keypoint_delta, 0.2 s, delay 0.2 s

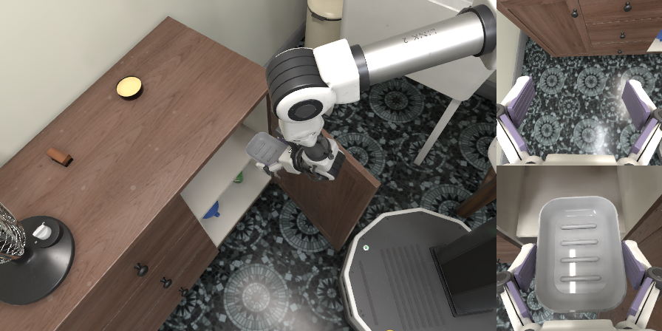R -14 912 483, -62 63 47, 61 0 80, 89. L -102 587 -153, -68 68 26, 56 26 79, 96. Camera 1638, -7 90 44, 100 8 0

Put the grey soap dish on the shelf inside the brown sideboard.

R500516500507500508495501493 L501517500499500500499500500
